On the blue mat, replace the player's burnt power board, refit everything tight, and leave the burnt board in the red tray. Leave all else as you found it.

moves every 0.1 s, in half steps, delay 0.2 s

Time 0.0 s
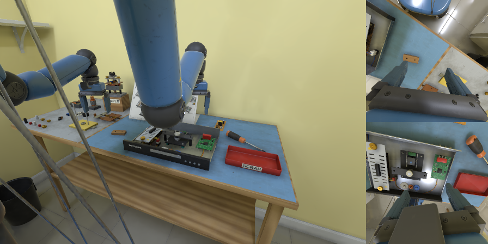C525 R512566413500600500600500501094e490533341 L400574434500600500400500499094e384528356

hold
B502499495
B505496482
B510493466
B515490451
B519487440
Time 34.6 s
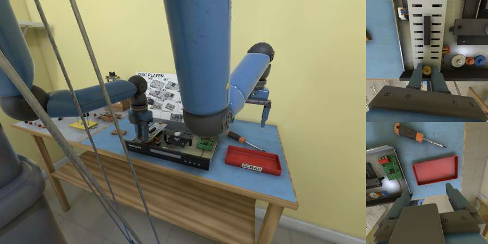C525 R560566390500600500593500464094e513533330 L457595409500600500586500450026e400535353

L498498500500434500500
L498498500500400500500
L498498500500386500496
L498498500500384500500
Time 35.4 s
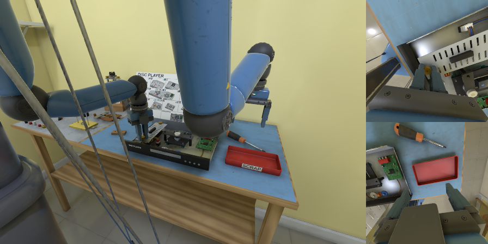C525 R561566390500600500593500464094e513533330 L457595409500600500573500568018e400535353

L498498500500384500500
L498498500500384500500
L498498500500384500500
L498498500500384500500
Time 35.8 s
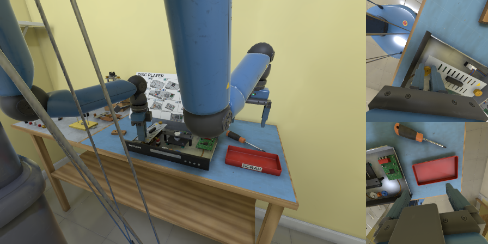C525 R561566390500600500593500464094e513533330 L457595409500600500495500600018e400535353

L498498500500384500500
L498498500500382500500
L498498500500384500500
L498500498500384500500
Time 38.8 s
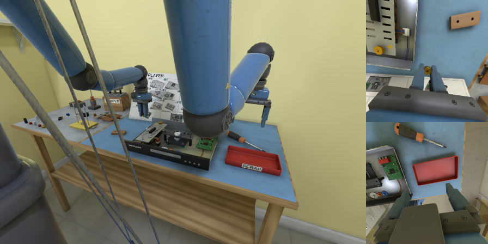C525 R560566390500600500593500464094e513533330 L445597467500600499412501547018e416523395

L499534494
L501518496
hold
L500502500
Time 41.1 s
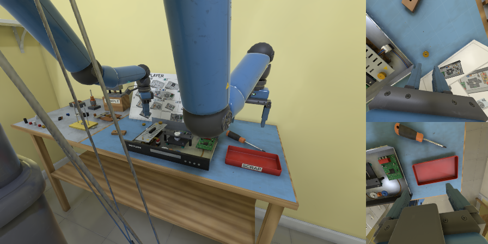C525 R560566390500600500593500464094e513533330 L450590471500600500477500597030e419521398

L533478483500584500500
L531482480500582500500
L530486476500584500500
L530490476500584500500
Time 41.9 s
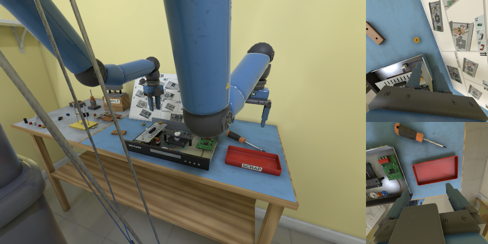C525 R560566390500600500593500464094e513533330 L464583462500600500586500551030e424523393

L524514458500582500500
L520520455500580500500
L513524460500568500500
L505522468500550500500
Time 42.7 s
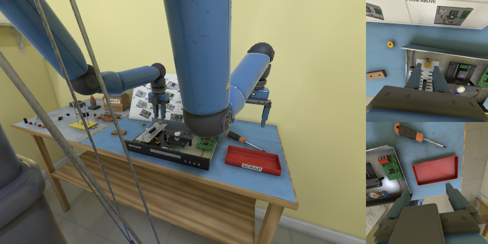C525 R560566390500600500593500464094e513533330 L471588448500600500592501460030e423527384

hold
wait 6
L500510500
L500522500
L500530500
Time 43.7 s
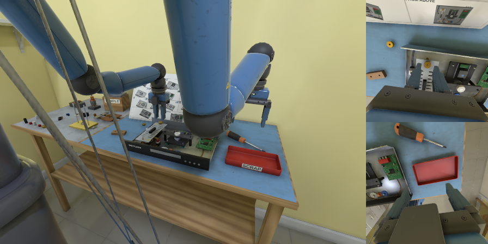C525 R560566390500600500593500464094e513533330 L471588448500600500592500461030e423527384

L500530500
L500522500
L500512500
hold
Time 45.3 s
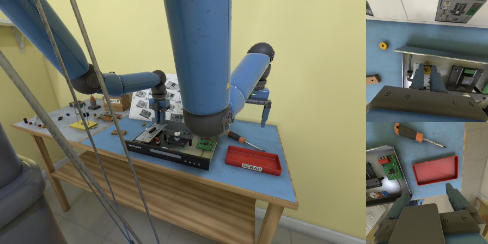C525 R561566390500600500593500464094e513533330 L472596448500600500593500463018e424526385

L500498500500434500500
L500498500500408500500
L500498500500394500500
L498498500500390500500
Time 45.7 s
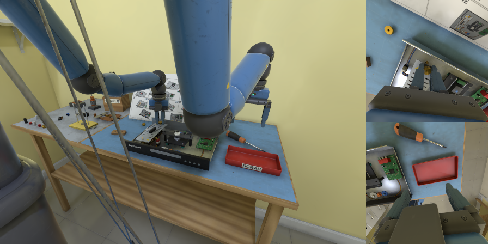C525 R560566390500600500593500464094e513533330 L471596448500600500600500505018e424526385

L498498500500388500500
L500498500500388500500
L500498500500388500500
L500498500500388500500
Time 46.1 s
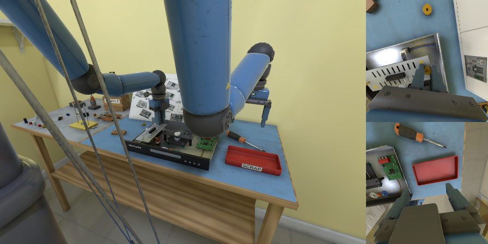C525 R561566390500600500593500464094e513533330 L471596448500600500555500583018e424526385

L500498500500388500500
L500498500500388500500
L500498500500388500500
L500498500500388500500
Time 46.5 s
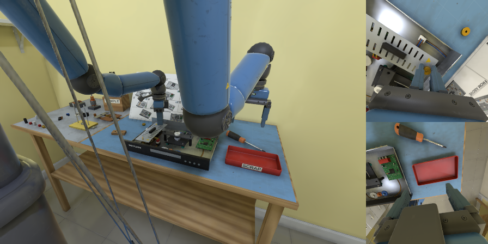C525 R560566390500600500593500464094e513533330 L471596448500600500474500597018e424526385

L500498500500388500500
L500498500500388500500
L500498500500388500500
L500498500500388500500
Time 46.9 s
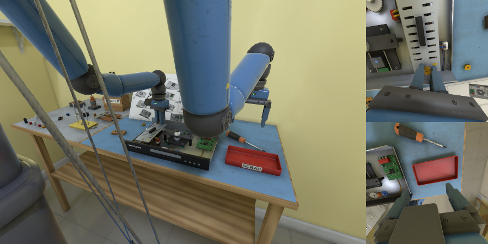C525 R560566390500600500593500464094e513533330 L471596448500600500410500544018e424526385

L500498500500388500500
L500498502500388500500
L500498502500388500500
L498498502500388500500
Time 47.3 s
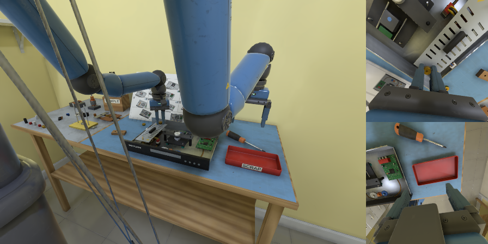C525 R560566390500600500593500464094e513533330 L472596448500600500404500472018e424526385

L498498500500388500500
L498498500500388500500
L498498500500388500500
L498498500500388500500
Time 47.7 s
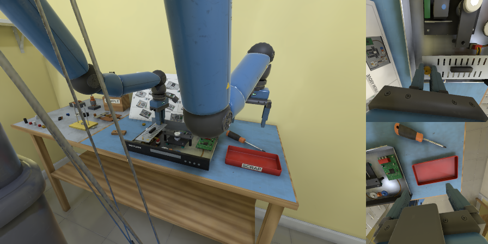C525 R561566390500600500593500464094e513533330 L472596448500600500457500410018e424526385

L498498500500388500500
L498498500500388500500
L498498500500414500500
L498498500500460500500
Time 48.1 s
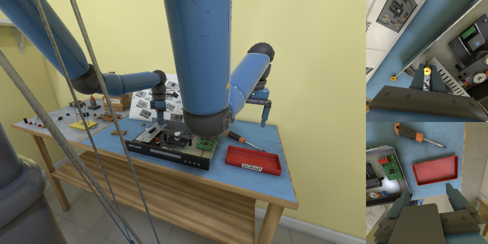C525 R561566390500600500593500464094e513533330 L472596448500600500539500408018e424526385

L498498500500490500500
hold
hold
L498498500500508500510
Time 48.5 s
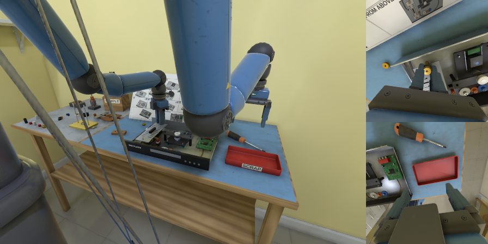C525 R561566390500600500593500464094e513533330 L472596448500600500564500423018e424526385

L498498500500524500507
L498498500500562500500
L498498500500598500500
L498498500500614500500
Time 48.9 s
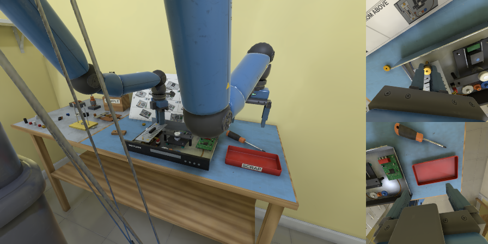C525 R561566390500600500593500464094e513533330 L472596448500600500553500415018e424526385

L500500500500618500500
L500500500500618500500
L500500498500616500500
L500500498500616500500
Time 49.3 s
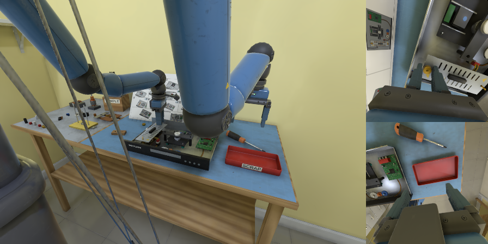C525 R560566390500600500593500464094e513533330 L471596448500600500471500404025e424526385

L500500500500618500500
L500500500500618500500
L500500500500616500500
L500498500500616500500
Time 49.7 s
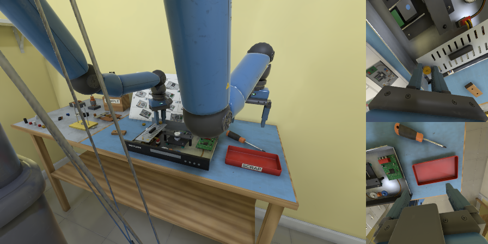C525 R560566390500600500593500464094e513533330 L471596448500600500408500462025e424526385

L500498500500616500500
L500500500500616500500
L500500500500616500500
L500498500500618500500
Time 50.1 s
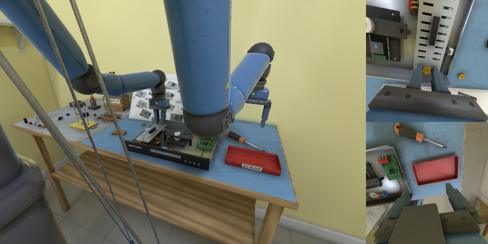C525 R560566390500600500593500464094e513533330 L471596448500600500412500547025e424526385

L498498498500618500500
L500500498500616500500
L500500500500616500500
L500500500500616500500
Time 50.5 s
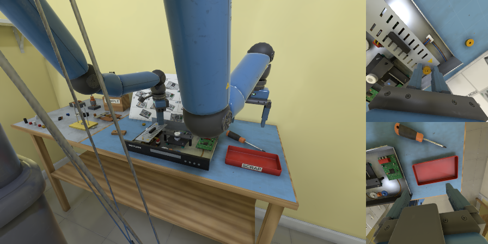C525 R560566390500600500593500464094e513533330 L471595448501600500480500598025e424526385

L500500500502616500500
L500498500502618500500
L500498500500618500500
L500500500500616500500
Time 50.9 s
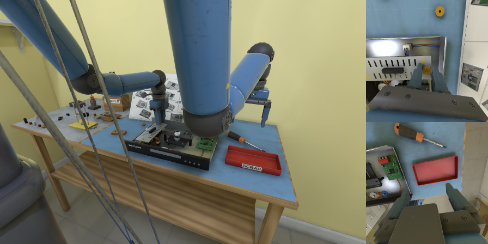C525 R560566390500600500593500464094e513533330 L471596448500600500563500578025e424526385

L498500500500616500500
L498500500500616500500
L500498500500608500500
L500498500500568500500
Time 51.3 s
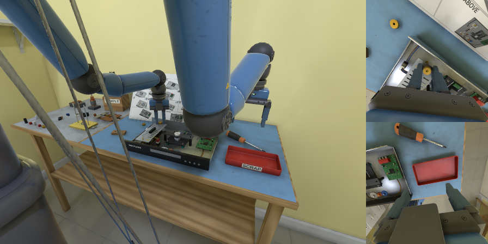C525 R560566390500600500593500464094e513533330 L471596448500600500600500500025e424526385

L500500500500524500500
hold
hold
L500498500500494500489
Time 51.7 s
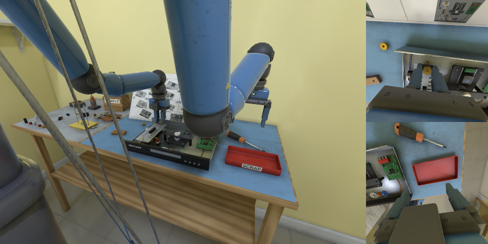C525 R560566390500600500593500464094e513533330 L471596448500600500592500460025e424526385

L500498498500486500500
L500500498500478500500
L500500500500466500500
L500500500500434500500
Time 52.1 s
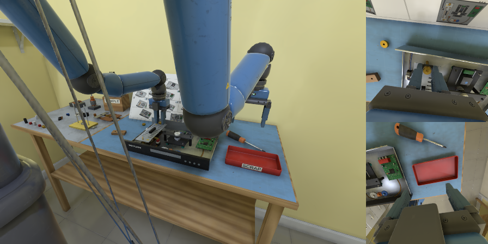C525 R560566390500600500593500464094e513533330 L471596448500600500595500469025e424526385

L500498500500402500500
L500500500500388500500
L500500500500386500500
L500500500500386500500
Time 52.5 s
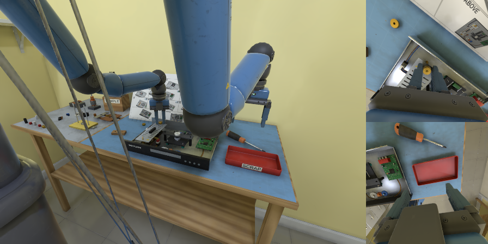C525 R560566390500600500593500464094e513533330 L471595448500600500594500533018e424526385

L500500500500386500500
L500500500500386500500
L500500500500386500500
L500500500500386500500
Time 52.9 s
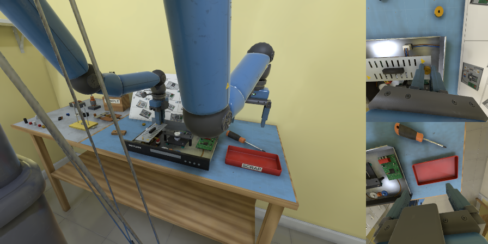C525 R560566390500600500593500464094e513533330 L471595448500600500536500593018e424526385

L500500500500384500500
L500500500500384500500
L500500500500386500500
L500500500500386500500
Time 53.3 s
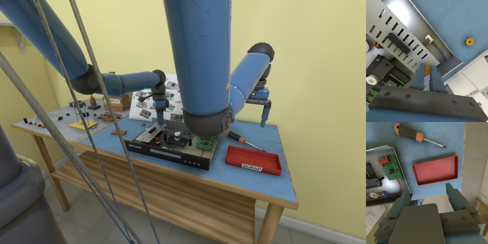C525 R560566390500600500593500464094e513533330 L471595448500600500462500592018e424526385

L500500500500384500500
L500500500500386500500
L500500502500386500500
L500500502500386500500
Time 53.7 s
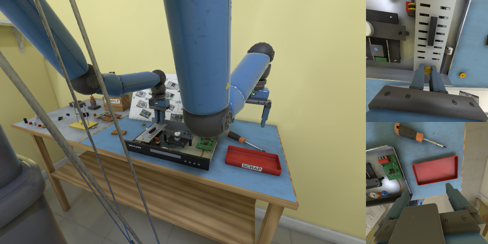C525 R560566390500600500593500464094e513533330 L471595448500600500405500531018e424526385

L500500502500384500500
L500500502500384500500
L498500502500386500500
L498500502500386500500
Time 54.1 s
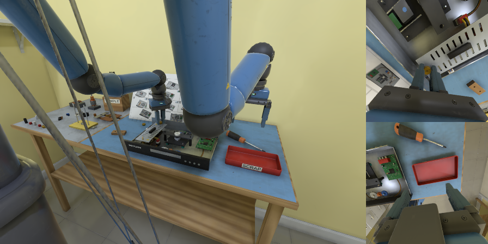C525 R560566390500600500593500464094e513533330 L472595448500600500421500438018e424526385

L498500502500384500500
L498500500500384500500
L498500500500386500500
L498500500500386500500
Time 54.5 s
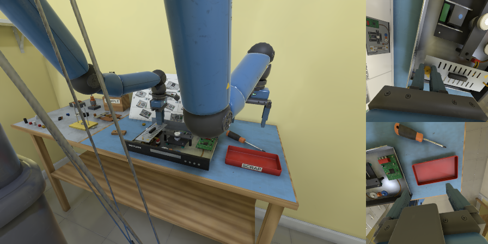C525 R561566390500600500593500464094e513533330 L472595448500600500485500401018e424526385

L498502500500394500500
L498502500500432500500
hold
L498502500500496500500
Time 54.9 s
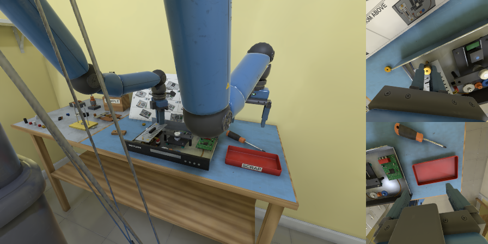C525 R560566390500600500593500464094e513533330 L472595448500600500560500420018e424526385

hold
L498502500500502500510
L498502500500508500508
L498502500500522500500
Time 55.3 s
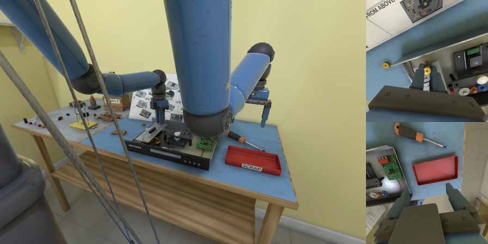C525 R560566390500600500593500464094e513533330 L472595448500600500564500423018e424526385

L498500500500562500500
L500498500500598500500
L500498500500614500500
L500500500500616500500
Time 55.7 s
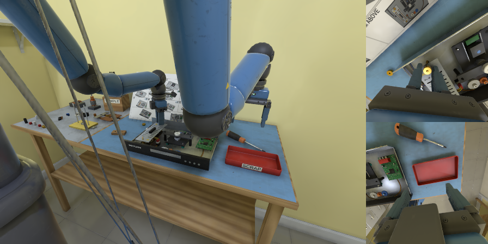C525 R560566390500600500593500464094e513533330 L471596448500600500526500403026e424526385

L500500500500616500500
L500500500500618500500
L500498500500618500500
L500498500500616500500
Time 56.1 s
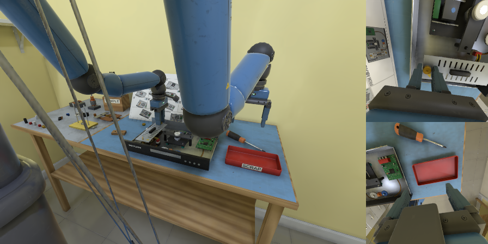C525 R560566390500600500593500464094e513533330 L471596448500600500451500413026e424526385

L500500498500616500500
L500500498500616500500
L500500500500618500500
L500498500500616500500
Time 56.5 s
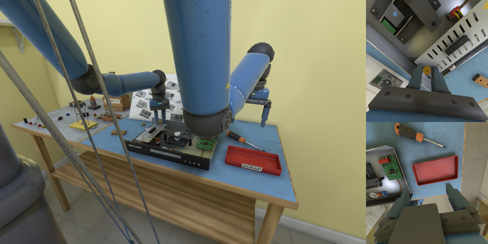C525 R560566390500600500593500464094e513533330 L471596448500600500400500493026e424526385

L500498500500616500500
L500500500500618500500
L500500500500618500500
L500500500500616500500
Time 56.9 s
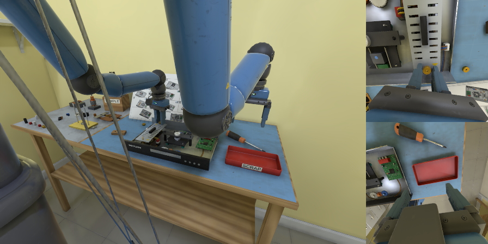C525 R560566390500600500593500464094e513533330 L471595448500600500424500565026e424526385

L500500500500616500500
L500498500500616500500
L500498500500616500500
L500500500502616500500
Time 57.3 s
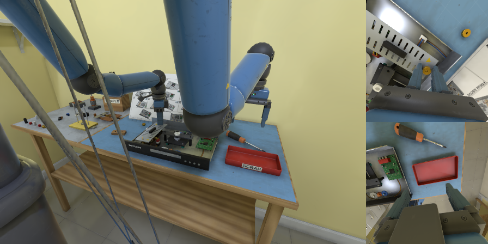C525 R560566390500600500593500464094e513533330 L471595448500600500513500599026e424526385

L498500498502618500500
L498498498500618500500
L500498500500616500500
L500500500500616500500
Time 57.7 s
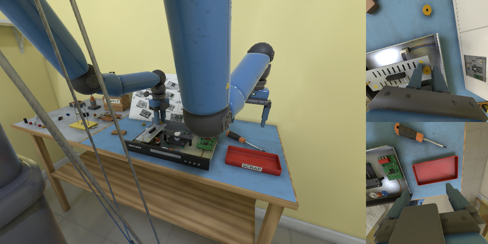C525 R560566390500600500593500464094e513533330 L471595448500600500579500562026e424526385

L500500500500616500500
L500500500500608500500
L500500500500568500500
L500500500500524500500
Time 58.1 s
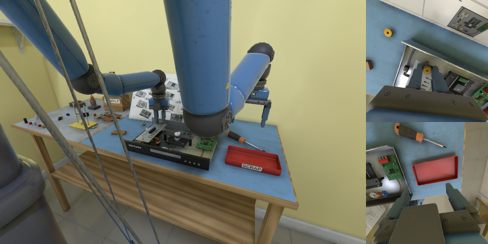C525 R560566390500600500593500464094e513533330 L471595448500600500595500470026e424526385

hold
hold
L500498500500494500489
L500498500500486500500
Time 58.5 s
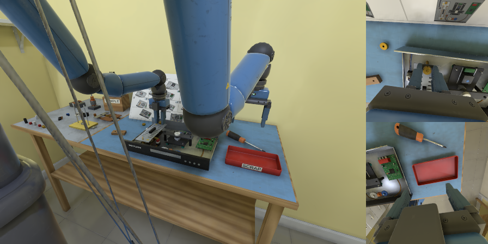C525 R560566390500600500593500464094e513533330 L471595448500600500592500460026e424526385

L500500500500478500500
L500500500500466500500
L498500500500434500500
L498500500500402500500
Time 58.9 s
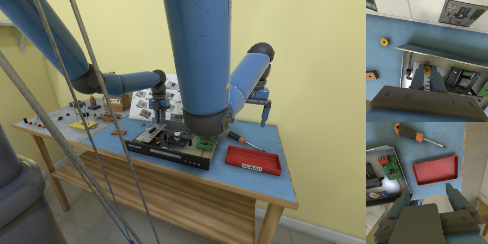C525 R560566390500600500593500464094e513533330 L471595448500600500597500476019e424526385

L498500500500388500495
L500500500500386500500
L500500500500386500500
L500500500500386500500
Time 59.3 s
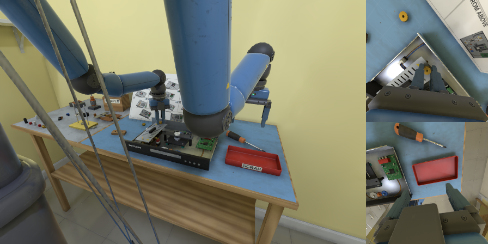C525 R560566390500600500593500464094e513533330 L471595448500600500585500553019e424526385

L500500500500386500500
L500500500500386500500
L500500500500384500500
L500500500500384500500
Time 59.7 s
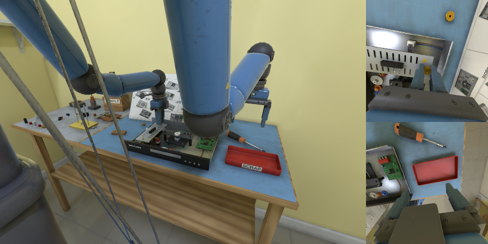C525 R560566390500600500593500464094e513533330 L471595448500600500516500599019e424526385

L500500500500386500500
L500500500500386500500
L500500500500384500500
L500500500500384500500
